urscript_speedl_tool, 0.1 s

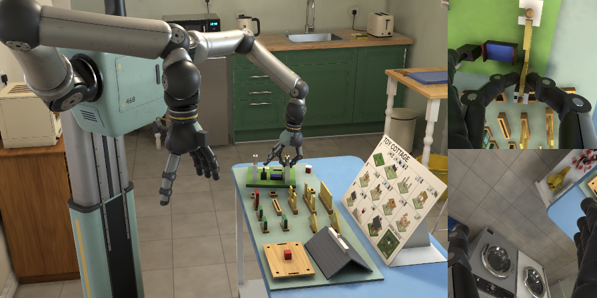R -92 480 948, 0 100 0, 57 0 82, 126, tips 0 -75 145, 23 74 147, 0 74 147, -23 74 147. L 234 825 1788, -12 99 0, 99 12 -9, 6, tips 0 13 144, 23 -78 145, 0 -10 146, -23 -88 141. Base. Camera 1722, -1 39 92, 100 3 0

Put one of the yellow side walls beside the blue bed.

speedl(in_tool([0.000, 0.000, 0.000, 0.00, 0.00, 0.00]), a=5) # right
rq_move(0) # right
set_thumb([0.000, 0.000, 0.000]) # right
set_index([0.000, 0.000, 0.000]) # right
set_middle([0.000, 0.000, 0.000]) # right
set_ring([0.000, 0.000, 0.000]) # right
speedl(in_tool([-0.009, -0.006, -0.122, 0.00, 0.00, 0.00]), a=5) # left
rq_move(207) # left
set_thumb([0.000, 0.000, 0.000]) # left
set_index([0.000, -0.050, -0.030]) # left
set_middle([0.000, 0.000, 0.000]) # left
set_ring([0.000, -0.011, -0.006]) # left
set_base([0.000, 0.000, 0.00])
